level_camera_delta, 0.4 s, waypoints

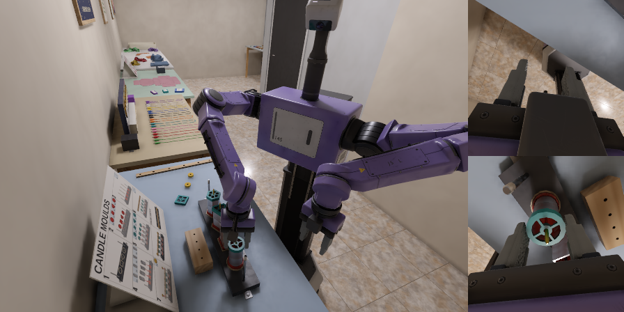R 24 597 467, 0 100 0, -100 0 -2, 52. L 237 531 422, 0 100 0, -68 0 73, 51. Base. Camera 718, 1 52 85, 100 -3 0

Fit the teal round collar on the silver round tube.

R500501500500500500510 L523499481500494500500 B500500500
